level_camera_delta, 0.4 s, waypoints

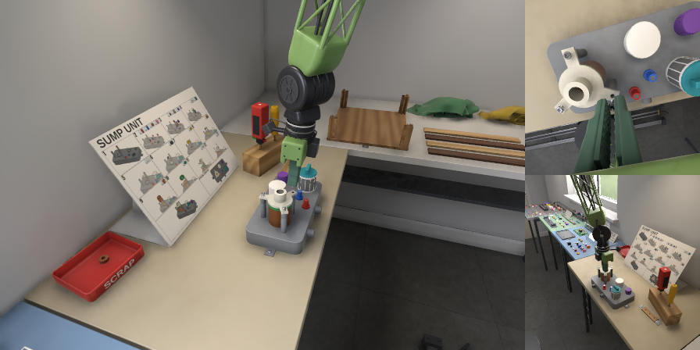R 67 419 618, -7 100 2, 34 0 94, 8. Camera 546, -1 53 85, 100 2 0

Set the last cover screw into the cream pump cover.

R500510499497500502492
